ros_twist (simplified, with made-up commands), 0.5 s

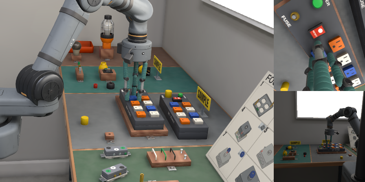R 534 197 886, 1 0 -100, 97 25 1, 32. Base. Camera 229 -1182 1425, 21 91 -34, 98 -20 7

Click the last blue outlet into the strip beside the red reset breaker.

twist: {linear: {x: 0.002, y: -0.001, z: -0.036}, angular: {x: 0.00, y: 0.00, z: 0.00}}
gripper: {position: 0.021}
cmd_vel: {linear: {x: 0.000, y: 0.000}, angular: {z: 0.000}}
